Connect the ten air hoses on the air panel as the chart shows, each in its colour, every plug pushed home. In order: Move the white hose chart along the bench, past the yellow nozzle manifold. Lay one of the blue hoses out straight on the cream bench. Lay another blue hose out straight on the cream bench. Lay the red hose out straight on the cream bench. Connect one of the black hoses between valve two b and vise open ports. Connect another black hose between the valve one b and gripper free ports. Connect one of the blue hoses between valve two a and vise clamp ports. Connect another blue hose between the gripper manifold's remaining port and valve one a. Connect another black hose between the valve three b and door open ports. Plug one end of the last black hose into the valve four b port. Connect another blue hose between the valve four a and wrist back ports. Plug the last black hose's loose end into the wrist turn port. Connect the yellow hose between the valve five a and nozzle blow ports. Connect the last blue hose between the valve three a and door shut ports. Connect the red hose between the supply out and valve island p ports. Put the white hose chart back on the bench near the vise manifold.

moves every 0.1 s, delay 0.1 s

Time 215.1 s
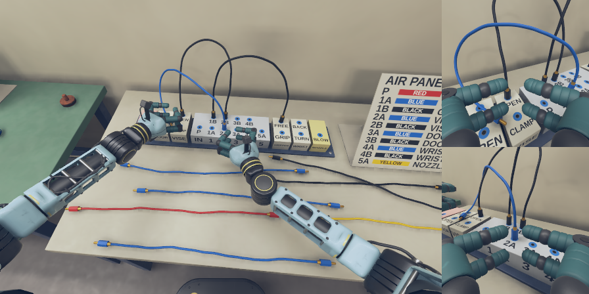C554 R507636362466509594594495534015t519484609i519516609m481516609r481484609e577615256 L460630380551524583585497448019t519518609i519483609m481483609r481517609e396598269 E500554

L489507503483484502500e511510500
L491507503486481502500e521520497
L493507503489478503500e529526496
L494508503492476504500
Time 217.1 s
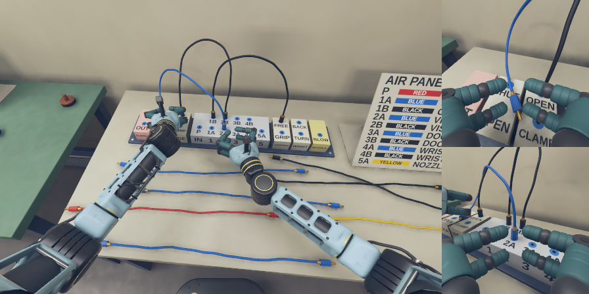C554 R506636362466508594594495534015t519484609i519516609m481516609r481484609e577615256 L451639387482543589598500520020t519518609i519482609m481482609r481518609e426613269 E500554

L499513510
L498511506
L499509503
hold
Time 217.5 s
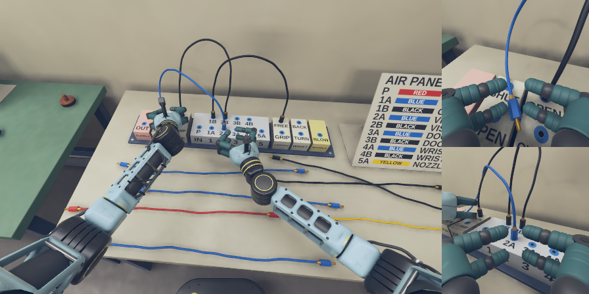C554 R506636362466509594594495534015t519484609i519516609m481516609r481484609e576615256 L451644390479542588597500523020t519518609i519482609m481482609r481518609e430612272 E500554

hold
L500500500
hold
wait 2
Lt500495500i500505500m500505500r500495500
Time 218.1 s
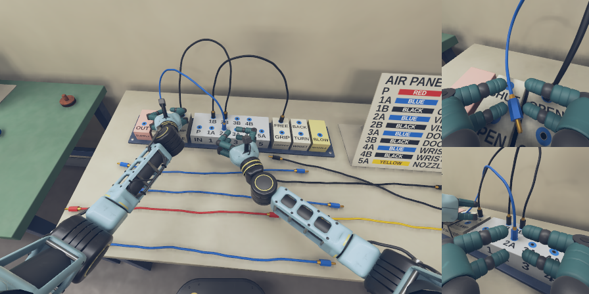C554 R506636362466508594594495534015t519484609i519516609m481516609r481484609e576615256 L451645391479542588597500523020t519518609i519482609m481482609r481518609e430612273 E500554

hold
Lt500495500i500505500m500505500r500495500
Lt500495500i500505500m500499500r500500499
Lt500495499i500505500m500499499r500501499
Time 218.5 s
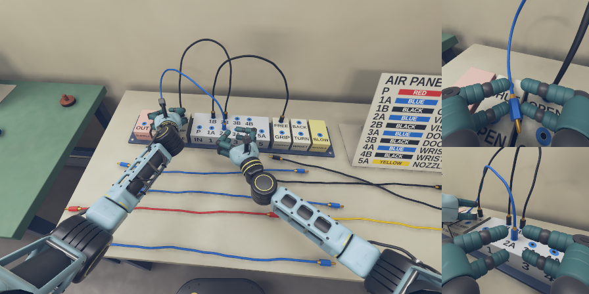C554 R506636362466508594594495534015t519484609i519516609m481516609r481484609e576615256 L451645391479542588597500523010t519513609i519487609m481485610r481515610e430612273 E500554

Lt500495499i500505500
Lt500495500i500505500
Lt500495500i500505500
Lt500499499i500502498m500504498r500496498
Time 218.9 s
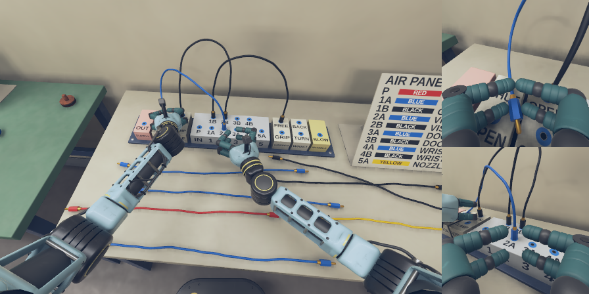C554 R506636362466509594594495534015t519484609i519516609m481516609r481484609e576615256 L451645391479542588597500523000t519507609i519493609m481484609r481516609e430612273 E500554

Lt500499497i500504495m500506496r500494496
Lt500501499i500501498m500502499r500498499
Lt500499499i500502499m500503499r500497499
Lt500499500r500497500
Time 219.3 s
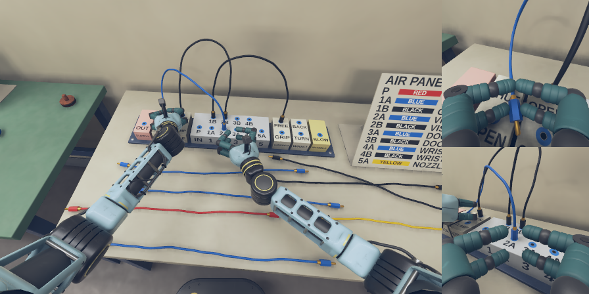C554 R506636362466508594594495534015t519484609i519516609m481516609r481484609e576615256 L451645391479542588597500523000t519507608i519494608m481485608r481514608e430612273 E500554

hold
Lm500503499
hold
L500497499
L500494499
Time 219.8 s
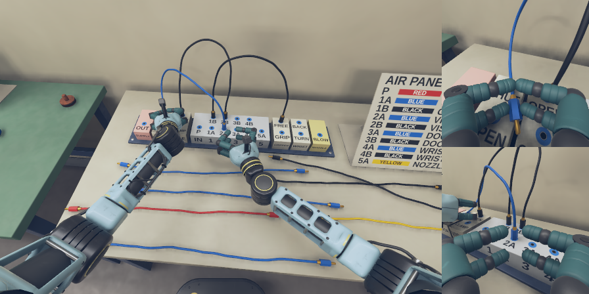C554 R506636362466508594594495534015t519484609i519516609m481516609r481484609e576615256 L451645391479542588597500523000t519507608i519494608m481485609r481514609e430612273 E500554

L500488497
L501483492
L502483490
hold
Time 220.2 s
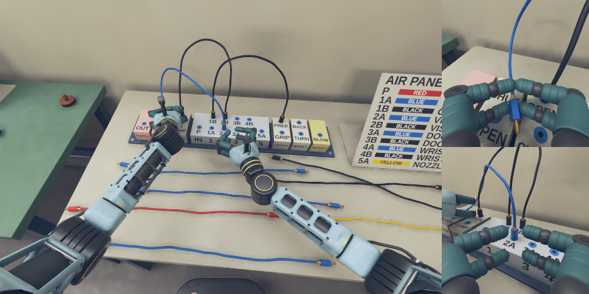C554 R506636362466508594594495534015t519484609i519516609m481516609r481484609e576615256 L451641389479542588597500523000t519507608i519494608m481485609r481514609e430612272 E500554

hold
hold
hold
hold
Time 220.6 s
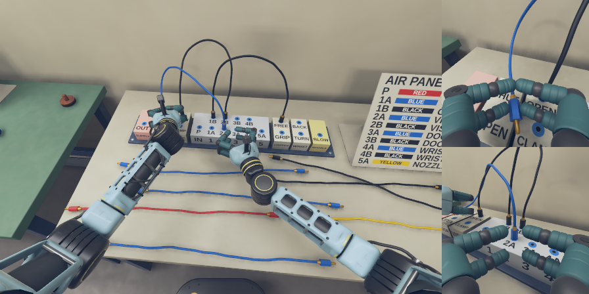C554 R506636362466509594594495534015t519484609i519516609m481516609r481484609e576615256 L451639388479542588597500523000t519507608i519494608m481485609r481514609e429613271 E500554

hold
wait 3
L504490483e493503491
L507482468499501500500e487507481
L507479462497505500500e479506477
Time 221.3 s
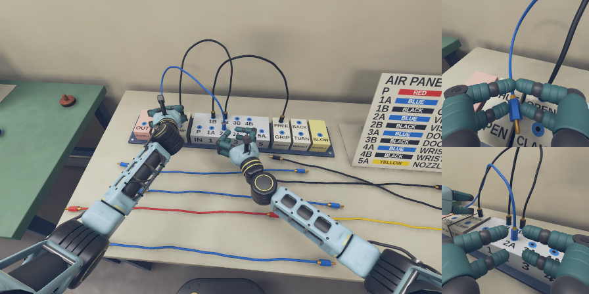C554 R506636362466509594594495534015t519484609i519516609m481516609r481484609e576615256 L451639387479542588597500523000t519507608i519494608m481485609r481514609e429613270 E500554

L504482467495510499500
L499488476492516499500
L494493481490520499500
L489497482489523499500
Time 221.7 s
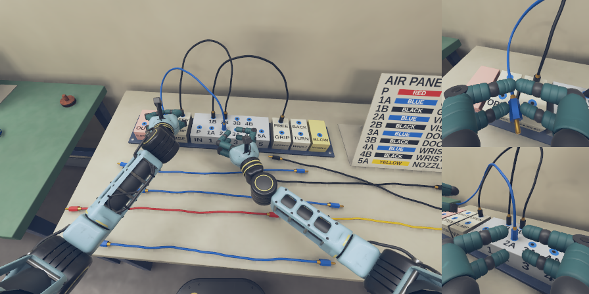C554 R506636362466508594594495534015t519484609i519516609m481516609r481484609e576615257 L453633377487546588599500515000t519507608i519494608m481485609r481514609e420614264 E500554

L485499481489523499500
L479500478489524499500
L474502476489524500500e441464492
L469504473489524500500e439456490
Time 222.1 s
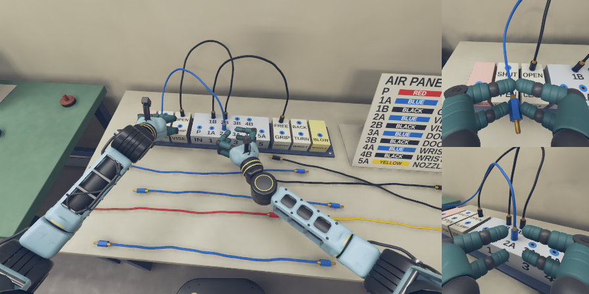C554 R506636362466508594594495534015t519484609i519516609m481516609r481484609e577615256 L449633371508556582600500490000t519507608i519494608m481485609r481514609e405609260 E500554

L464506471489524501500
L459507469490524501500
L456507467490524502500
L453508465491525502500
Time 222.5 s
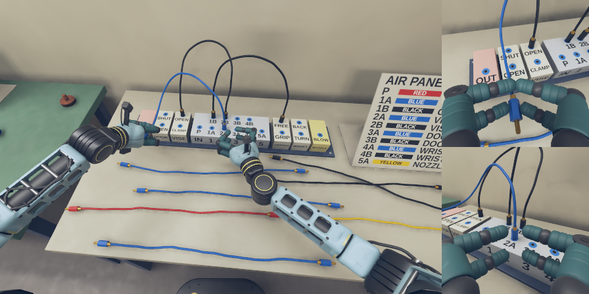C554 R506636362466508594594495534015t519484609i519516609m481516609r481484609e577615256 L440635362528565570593498464000t519507608i519494608m481485609r481514609e387594257 E500554

L451508464492525503500
L449508464494524502500
L449509463496524502500t500497501i500502501m500504502r500496501
L449509464498524501500
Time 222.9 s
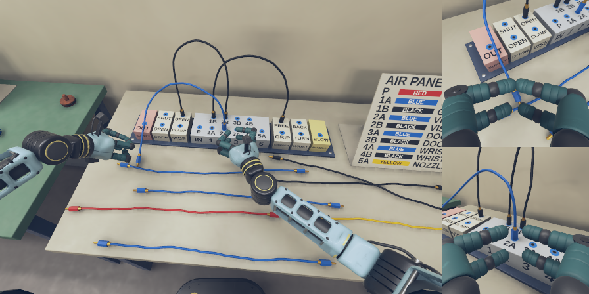C554 R507636362466508594594495534015t519484609i519516609m481516609r481484609e577615256 L425638351543572554581497441000t519507608i519494608m481488608r481511608e375578251 E500554

L451511465501524499500m500504501r500496501
L457512469504524496500i500503499m500505500r500495500
L464513473508523492500t500498498i500504497m500502499r500499499
L474513480510520489500t500497497i500505496m500502498r500499498
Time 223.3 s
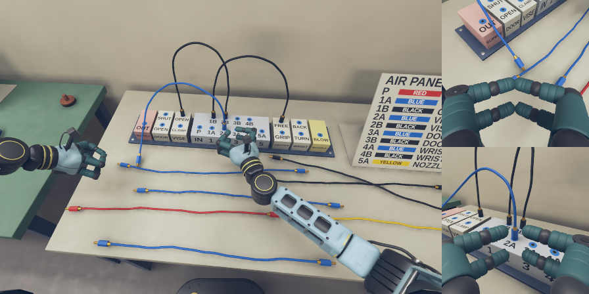C554 R507636362466509594594495534015t519484609i519516609m481516609r481484609e577615257 L409642340555572541563497422000t519506610i519493611m481492609r481507609e373572247 E500554

L482515486512517486500i500504497r500499498
L490521491510512487500t500498498
L496528495507508490500
L500531497504504494500
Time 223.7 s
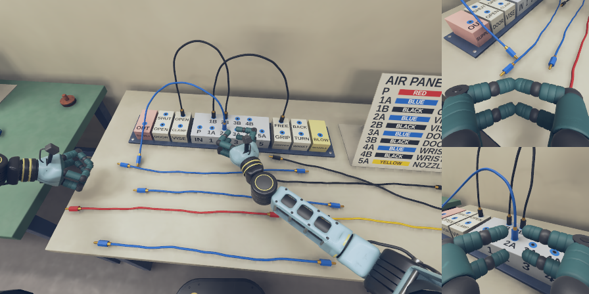C554 R507636362466509594594495534015t519484609i519516609m481516609r481484609e577615257 L402647334572559536545499411000t519505610i519493610m481493608r481507608e376582247 E500554

L502529499t500499498i500503497
L502524499
L502518499
L501511499500500501500i500502498
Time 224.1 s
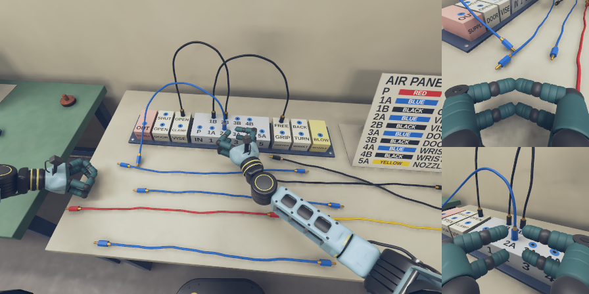C554 R507636362466509594594495534015t519484609i519516609m481516609r481484609e577615256 L402656334577554535542500409000t519506609i519494609m481493608r481507608e382591251 E500554

hold
Lt500499499
hold
hold
L500482499t500500499i500500499m500500499r500499500
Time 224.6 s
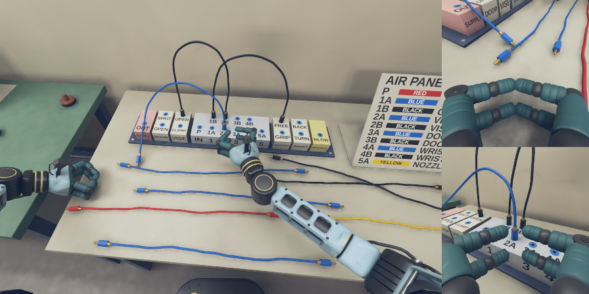C554 R507636362466509594594495534015t519484609i519516609m481516609r481484609e577615256 L402659334576554535542500409000t519506609i519494609m481493608r481507608e384592252 E500554

L501467499498498501500t500506500i500495499m500496500r500504500
L504463502492495502500t500512500i500489500m500491501r500509501
L509470504486491503500t500512501i500488501m500491501r500510501
L515480510483487504500i500492501m500493501
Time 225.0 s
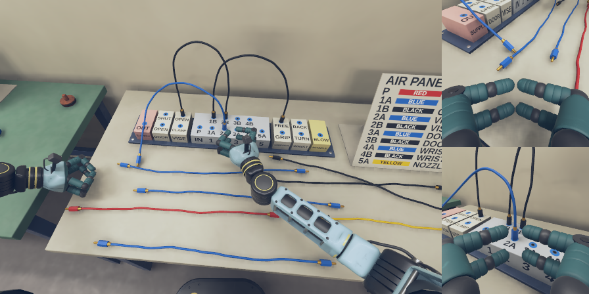C554 R507636362466508594594495534015t519484609i519516609m481516609r481484609e577615256 L402652334575556535544498410007t519512609i519489608m481490608r481510608e380587249 E500554

L521486514483485504500t500502500
L526489519485482505500
L530491521487481506500
L531493522489479507500t500499500
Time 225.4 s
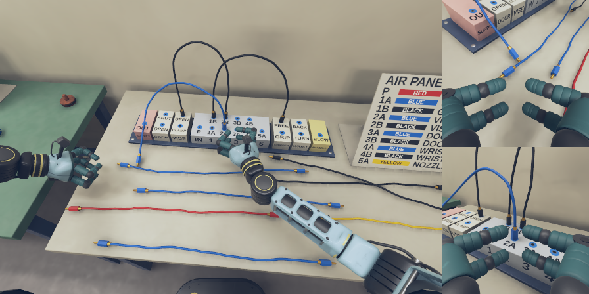C554 R507636362466509594594495534015t519484609i519516609m481516609r481484609e577615256 L407647339567566534557484420021t519519609i519481609m481483609r481517609e376581249 E500554

L531495522490479507500i500501500
L530496521492478507500t500499500
L529497520494478508500
L528497519495477509500
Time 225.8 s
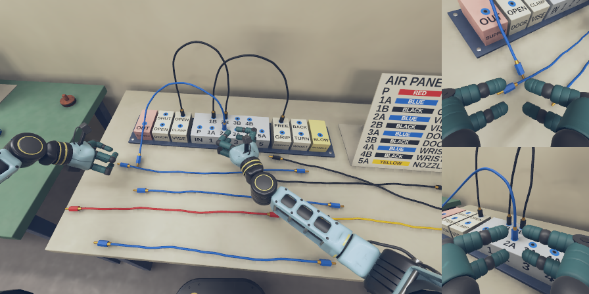C554 R507636362466509594594495534015t519484609i519516609m481516609r481484609e577615256 L416646346552576539575481437020t519518609i519482609m481483609r481517609e376579253 E500554

L526498518496477510500
L523499516496477510500
L519500514496478511500
L515501511496478511500
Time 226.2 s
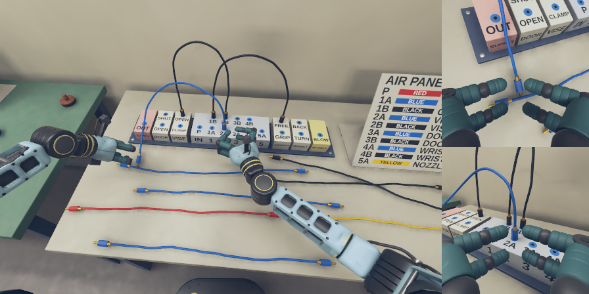C554 R507636362467509594594495534015t519484609i519516609m481516609r481484609e577615256 L424646352533583545590486459019t519518609i519482609m481483609r481517609e379581258 E500554

L512502509496478511500e518516521
L508509509496482510500
L505514510497486508500
L503514508498492505500
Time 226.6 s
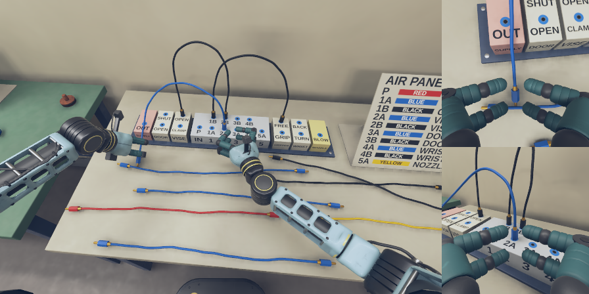C554 R506636362467509594594495534015t519484609i519516609m481516609r481484609e577615256 L428647356513588547598496481019t519518609i519482609m481483609r481517609e384587264 E500554

hold
hold
hold
hold
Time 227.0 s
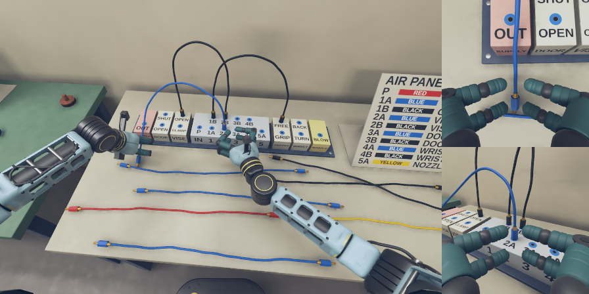C554 R506636362466509594594495534015t519484609i519516609m481516609r481484609e577615256 L429651358506589546599500488019t519518609i519482609m481483609r481517609e388590267 E500554

L501506502t500499500i500502499m500502499r500498499
L501513506499500500500t500497498i500505497m500505497r500495497
L501517508t500499500i500502499m500502499r500498499
L501516508i500500501m500499501r500501501
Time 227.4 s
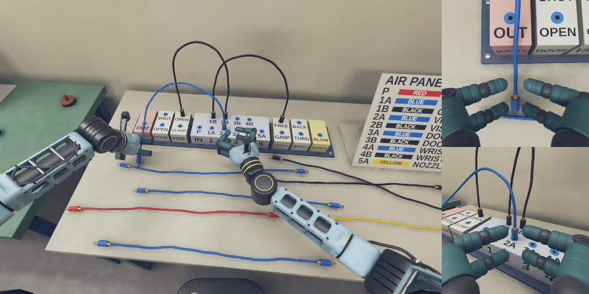C554 R507636362466509594594495534015t519484609i519516609m481516609r481484609e577615256 L429653359506589545599500488016t519516608i519484609m481484609r481516608e389591268 E500554

L501513506
L501510504500500501500i500499501
hold
hold
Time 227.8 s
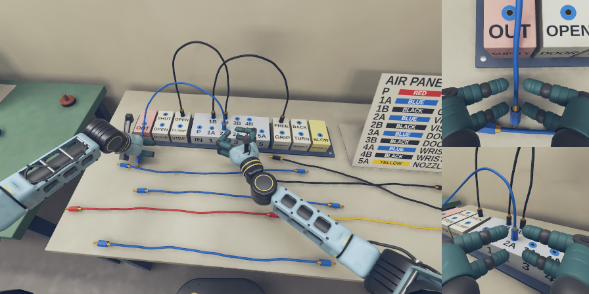C554 R506636362466509594594495534015t519484609i519516609m481516609r481484609e577615256 L429658361506589545599500488016t519516609i519484609m481484609r481516609e392593270 E500554

L501500500
hold
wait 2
L501500499498500500500t500495500i500505500m500505500r500495500
L501500499497500500500
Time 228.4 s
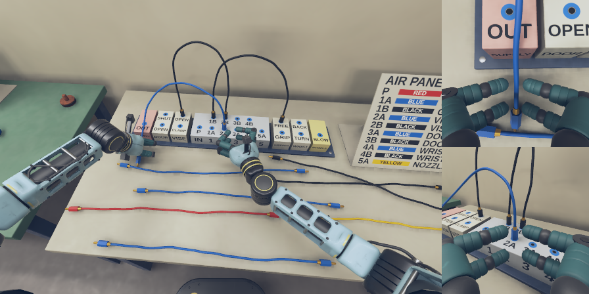C554 R506636362466509594594495534015t519484609i519516609m481516609r481484609e577615256 L429659362505589545599500488016t519516609i519484609m481484609r481516609e392593270 E500554

L501500499497500500500t500495500i500505500m500505500r500495500
Lt500495500i500505500m500505500r500495500
Lt500495500i500505500m500505500r500495500
Lt500495500i500505500m500500499r500500499
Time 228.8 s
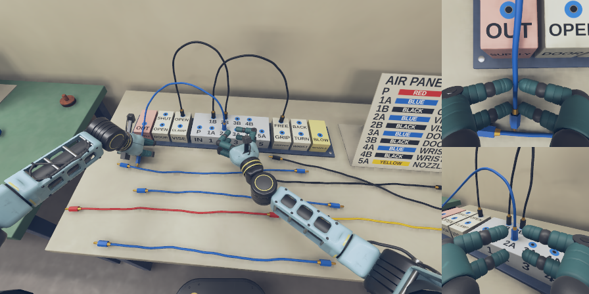C554 R506636362466509594594495534015t519484609i519516609m481516609r481484609e577615256 L429659362505591542599500488005t519510609i519489609m481489610r481511610e393593271 E500554

Lt500499499i500502499m500501499r500499499
Lt500493494i500512491m500512491r500488491
Lt500487487i500520481m500521482r500479482
Lt500483483i500524473m500524474r500476474
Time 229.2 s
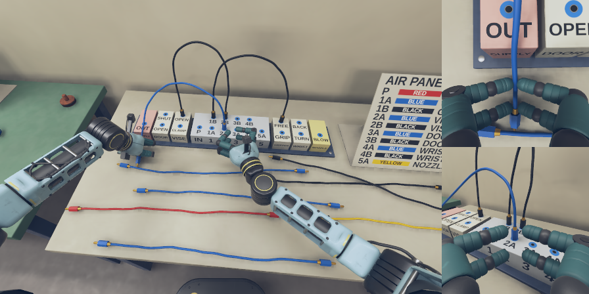C554 R506636362466509594594495534015t519484609i519516609m481516609r481484609e577615256 L429659362505591542599500488003t519509610i519490610m481490609r481510609e393593271 E500554

hold
L501498499i500523475
L501494501
L501488503
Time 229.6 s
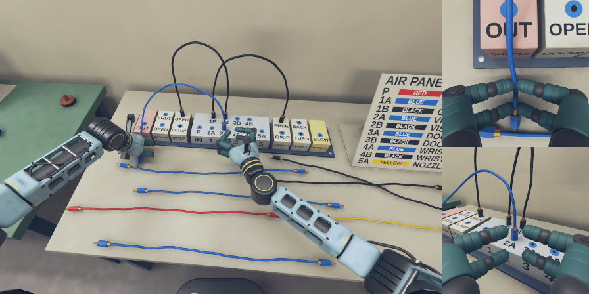C554 R506636362466509594594495534015t519484609i519516609m481516609r481484609e577615256 L429659362505591542599500488001t519508609i519492609m481491609r481509609e393593271 E500554

L500479504
L500472503
L500476501
L501485500
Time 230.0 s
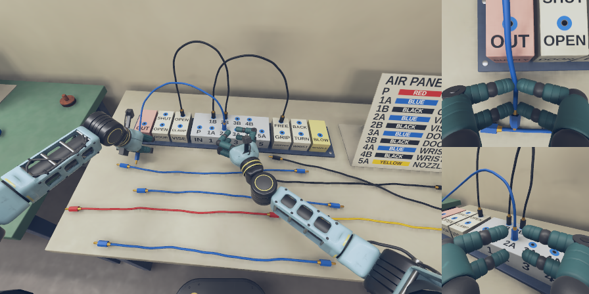C554 R506636362466509594594495534015t519484609i519516609m481516609r481484609e577615256 L429654363505591542599500488001t519508609i519492609m481491609r481509609e392592272 E500554

hold
hold
hold
L501492499504501498500
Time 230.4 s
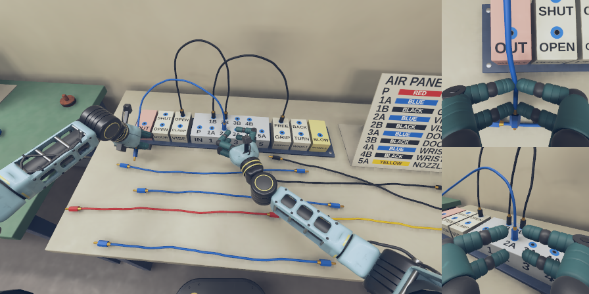C554 R506636362466509594594495534015t519484609i519516609m481516609r481484609e577615256 L429650363505591542599500488001t519508609i519492609m481491609r481509609e392591272 E500554

L502486498510502496500
L505483498515504494500
L508484497519505492500e483494478
L513484497521506491500
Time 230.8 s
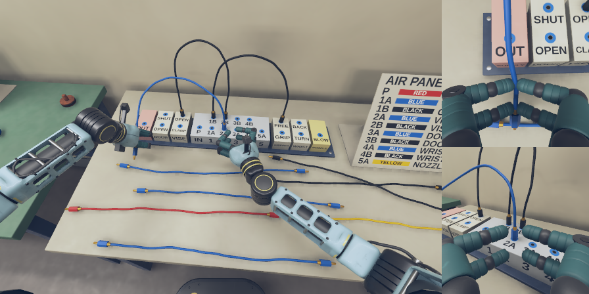C554 R506636362466508594594495534015t519484609i519516609m481516609r481484609e577615256 L429647363509587549599498486001t519508609i519492609m481491609r481509609e389590269 E500554

L517483497522506490500
L521481497522506491500
L524479497522506491500
L526478497522506492500
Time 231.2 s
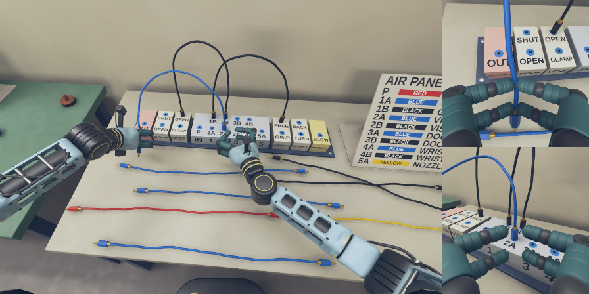C554 R507636362466509594594495534015t519484609i519516609m481516609r481484609e577615256 L434641363521572567597492479001t519508609i519492609m481492609r481509609e384589261 E500554

L527478497523505492500
L526479497524504493500
L526480498524503493500
L524481498524502494500
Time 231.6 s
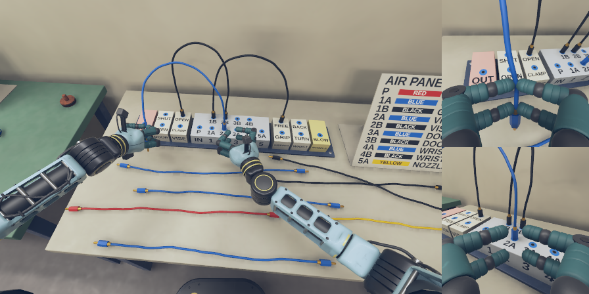C554 R506636362466509594594495534015t519484609i519516609m481516609r481484609e577615256 L443634363531551580595489471001t519508608i519492609m481492609r481509609e385593255 E500554

L523482499524501494500
L522484501525500495500
L522488506524498496500
L522494518521498497500
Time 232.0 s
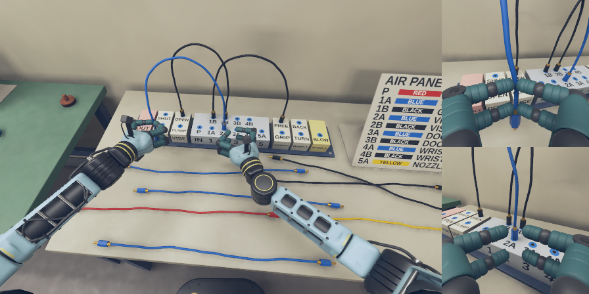C554 R506636362466509594594495534015t519484609i519516609m481516609r481484609e577615256 L451628363536526590593491466000t519508608i519492608m481492609r481509609e394605247 E500554

L523500530516499498500
L522504539510500499500
L520506541505500500500
L517507539
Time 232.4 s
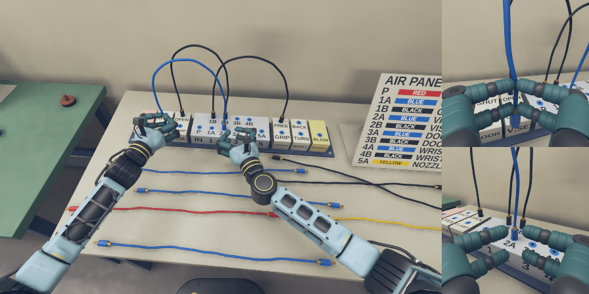C554 R506636363466509594594495534015t519484609i519516609m481516609r481484609e576615257 L457626371535507593594495465000t519508608i519492608m481492609r481509609e411615248 E500554

L514507534m500522476
L510504524
hold
hold
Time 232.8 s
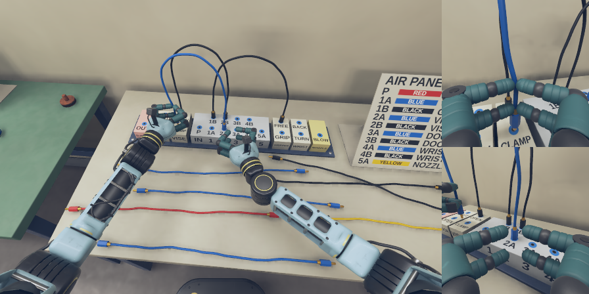C554 R506636362466509594594495534015t519484609i519516609m481516609r481484609e576615256 L462628382535505593594496465000t519508608i519492608m481492609r481509609e419615259 E500554

hold
hold
L500503499502500501500
L501507499503500503500
